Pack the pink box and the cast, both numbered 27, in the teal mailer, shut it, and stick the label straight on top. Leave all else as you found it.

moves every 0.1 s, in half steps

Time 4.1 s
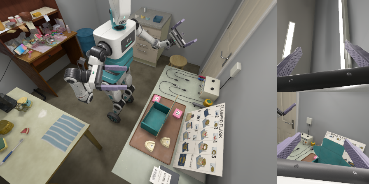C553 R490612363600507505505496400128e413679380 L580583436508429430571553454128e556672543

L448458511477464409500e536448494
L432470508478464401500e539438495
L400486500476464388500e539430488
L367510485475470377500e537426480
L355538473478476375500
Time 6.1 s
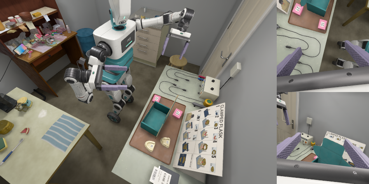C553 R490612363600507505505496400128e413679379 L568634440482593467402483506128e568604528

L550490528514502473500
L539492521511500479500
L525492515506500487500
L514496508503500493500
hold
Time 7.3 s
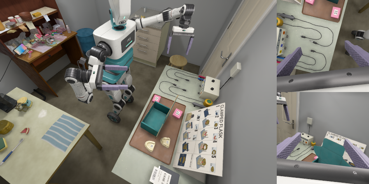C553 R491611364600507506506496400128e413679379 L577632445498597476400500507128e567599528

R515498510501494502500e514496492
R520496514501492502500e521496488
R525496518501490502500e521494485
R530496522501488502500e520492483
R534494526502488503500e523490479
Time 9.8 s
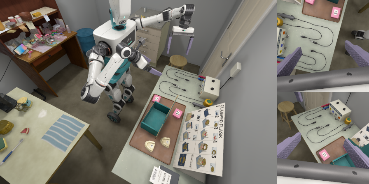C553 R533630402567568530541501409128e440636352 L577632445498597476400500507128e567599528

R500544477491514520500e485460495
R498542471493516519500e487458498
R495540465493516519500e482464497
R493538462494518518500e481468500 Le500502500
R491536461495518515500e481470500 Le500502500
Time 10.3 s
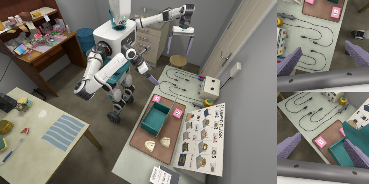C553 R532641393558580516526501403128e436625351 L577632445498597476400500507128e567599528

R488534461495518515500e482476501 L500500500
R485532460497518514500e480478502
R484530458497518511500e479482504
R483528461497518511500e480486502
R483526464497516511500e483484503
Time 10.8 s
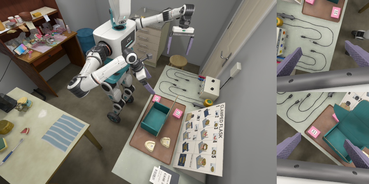C553 R527649382550587505509500400128e430620352 L577632445498597476400500507128e567599528

R485524467499516510500e483484503
R484522470500514507500e483492503
R484518474500512507500e488492503
R485516476500510507500e489494502
R488514479500510504500e488496503
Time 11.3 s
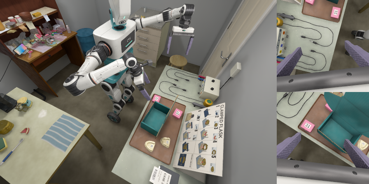C553 R523655375544590499497500400128e426617353 L577632445498597476400500507128e567599528

R491512485499508503500e489498502
R493508488499506503500e494496501
R493506492499504503500
R497504495
R499502498
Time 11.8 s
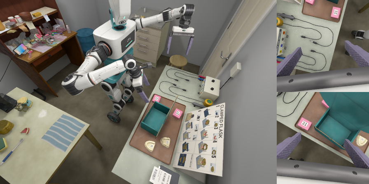C553 R522657372542590497493500400128e424617353 L577632445498597476400500507128e567599528

hold
hold
B500500498
B499500492
B499500482
B498500472
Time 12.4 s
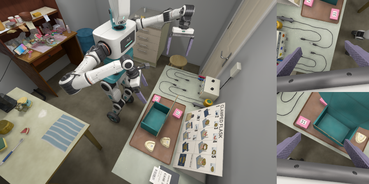C553 R517657370542591495490500401128e421617354 L575632441497597476401499510128e568599525

R497500499 L499500498 B497500463
R497500499 L499500498 B497500454
R497500499500502500500 B496500446
R499500498 L499500498 B496500439
B495501433
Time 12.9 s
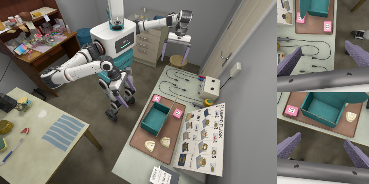C553 R490657361540591487469500405128e395617364 L562632419492597477405499530128e571599505

L499500498499502498500 B495501427
B494500424
R497500499 B494500422
B495500421
L498498501 B495501420
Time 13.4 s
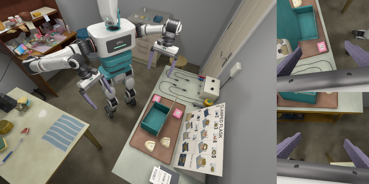C553 R449656358535590476443500418128e359617388 L534632392486597480418500557128e568599473

B494501422
B494500425
B495500429
B496500433
B496501440
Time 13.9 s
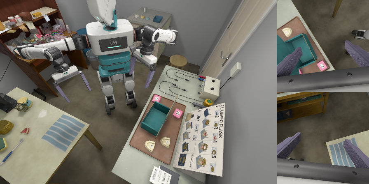C553 R411657366527590467423500437128e332617421 L503632376481597484437500577128e557599443

R503500501 L503500501 B496500447
B497500455
R502500499 B497500464
L502502499 B498500473
L503500501500498500500 B499500483
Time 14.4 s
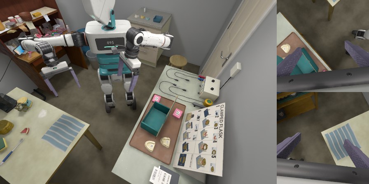C553 R394656375522590463414500448128e322617442 L485632371479597487448500586128e547599429

R502500499 L503500501 B500500493
B506500497
B516500495
R501502497 B529500489
B541499485
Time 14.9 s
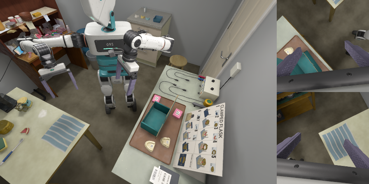C553 R392656368521590463413500451128e321617439 L483632362479597487450501587128e546599420

B550499482
B557499479
B561499477
B564499477
B563499477
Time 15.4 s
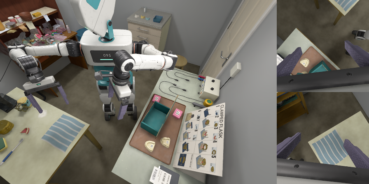C553 R384657340518591461409500458128e320617418 L475632327478597489457500590128e543599381

B560499478
B554499480
B546499483
R501498502500498500500 B536499486
B525499491
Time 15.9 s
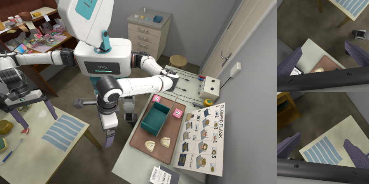C553 R377657319515591461407500463128e318617400 L466632300477597491464500593128e537599347

R499498503500500500500 B512500496
B503500501
B499500508
B500500517
B501500526
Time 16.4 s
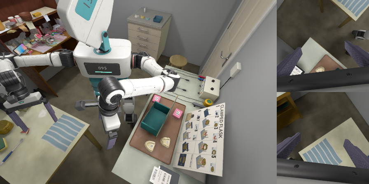C553 R380656315517591461408500461128e319617395 L470632299478597490461500592128e539599345

R503502498 L503502498 B503500535
B503500542
L503500501 B503500549
B503500556
R502498499 B504500562
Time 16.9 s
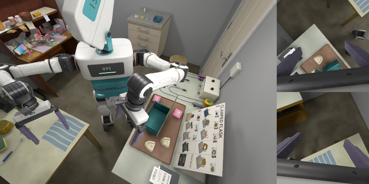C553 R402657302523591465417500445128e326617371 L494632303480597486444500583128e552599360

B504501567
L502500499 B504501572
B504500576
B504500578
B504500580
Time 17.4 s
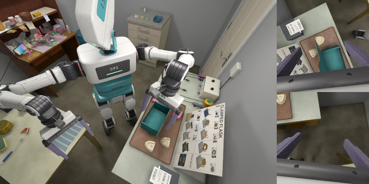C553 R440657291532591473436500423128e347616335 L528632317484597481423500564128e567599387

B504500581
L501500502 B504501581
B504501581
B504500579
B504500576
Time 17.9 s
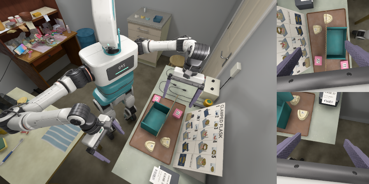C553 R482656291539591484462500408128e381616305 L558632343491597477407500538128e574599422

B504500572
B504500568
L500500500 B503500563
B503501557
B503500550
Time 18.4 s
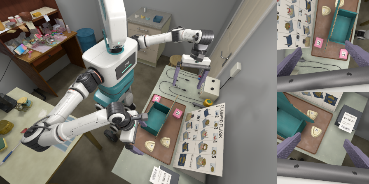C553 R515656300541591494485500401128e414616289 L575632369497597476401500515128e572599450

B502500543
L499500498 B502500536
R497500499 B501500527
L499500498 B501500519
B501500510
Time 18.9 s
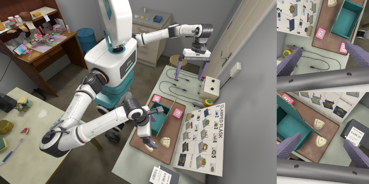C553 R528656307542591498496500400128e431617284 L581632381499597475400500504128e568599464

R497500499
L501500497
R499500498 L499500498
hold
hold
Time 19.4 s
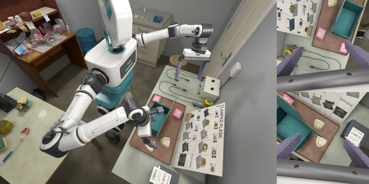C553 R528657306542591498496500400128e431617284 L581632381499597476400500503128e568599464

L508530498498504501495
L516560495494512501481
L523584495489520505500
L527594495484528505468
L528600497483532506500
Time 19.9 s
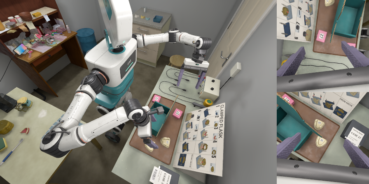C553 R528657306542591498496500400128e431617284 L586651380491594468402498521098e571611469

L528600497481532507474
L527600495481530507500
L525600492483530506490
L514600484481532504500
L503600477481532504500
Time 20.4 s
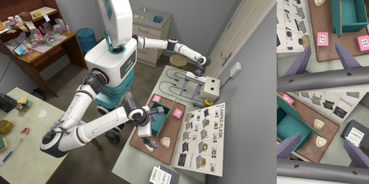C553 R528657306542591498496500400128e431617284 L592679377474586457413499549073e572630471

L495592473488522503500
L490580471494514501500
L486566473
L485554476
L491530485499500498500
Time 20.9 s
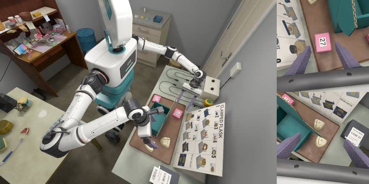C553 R528657306542591498496500400128e431617284 L589698370469584456418500558073e570641464

hold
hold
hold
hold
hold
L492520491
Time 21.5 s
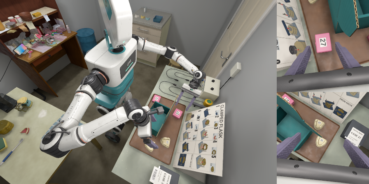C553 R528657306542591498496500400128e431617284 L589698370469584455418501557073e570642464

L485540479
L482546474
L484542477
L487536482
L489528486
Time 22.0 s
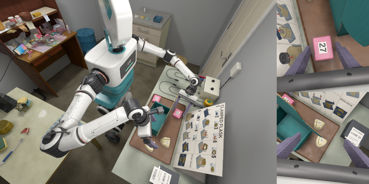C553 R528657306542591498496500400128e431617284 L584710364469584456418500558073e569647459

L495514491
hold
hold
L500500500500500500496
hold
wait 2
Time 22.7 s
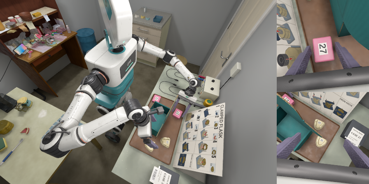C553 R528657306542591498496500400128e431617284 L584711363469584456418500557069e568648459

L500498500498500501496
hold
L501500502500500500496
hold
L500500500500500500496
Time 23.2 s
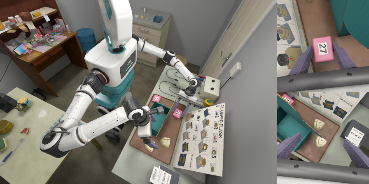C553 R528657306542591498496500400128e431617284 L584711363469584455418500558061e568648459

hold
L500500500500500500496
hold
L500500500500500500496
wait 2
R522506482500504504496 L499478505500498500500
R544516464502506511485 L498458515500496500500
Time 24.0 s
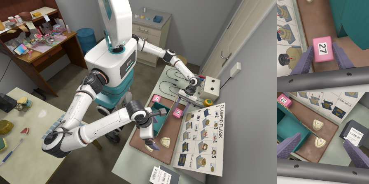C553 R531657304540592498494500400128e433616284 L584707364470584455418501557056e568648460

R559530455504512519500 L498454543500488500500
R565542453506518525475 L488460568501478502500
R566554467505520527500 L471462576501470502500
R565564484503520528489 L457464568499466503500e490476611
R559572509503520528500 L443462553499464503500e485472595
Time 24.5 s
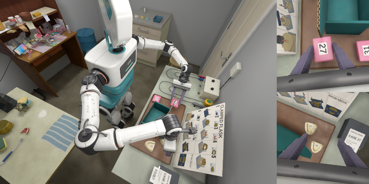C553 R548671296516599499478503402091e461614286 L577696381482584448406501533056e569642486

R550576533503520528492 L433456540501464502500
R541576548504518526500 L428452527501464502500
R533576555505516523500 L426452512499464503500
R526574550502510515500 L426456493499464503500
R519570540499504505500 L429460475501464502500
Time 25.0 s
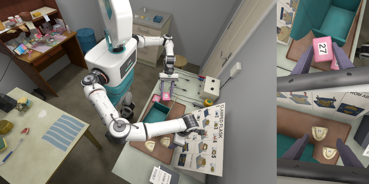C553 R558692308495600502465500406083e486620296 L558684385501584445400500499056e567636497

R510562524 L439468453501464502500
R505552511e508514505 L451478434501462502500
R503530505e500508500 L466490420500462500500
R501508502e500500500 L480500414498462501500
Re499500498 L489510413498466501500
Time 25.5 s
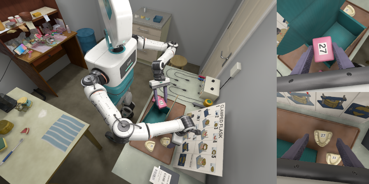C553 R559701311495600501465499406083e489624298 L548681365519584449406500465056e572634467

L496520420500472500500
R500500500 L499528440500480500500
L499534461498490501500
L500524481
hold
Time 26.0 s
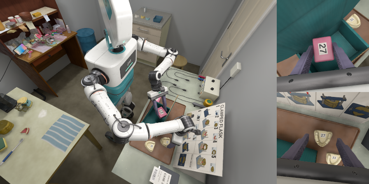C553 R559701311495600501465500406083e489624298 L547687353525584452411500454056e569638450

hold
hold
R500518500 L500524500
R497536499 L500548500
R497544499 L500562500
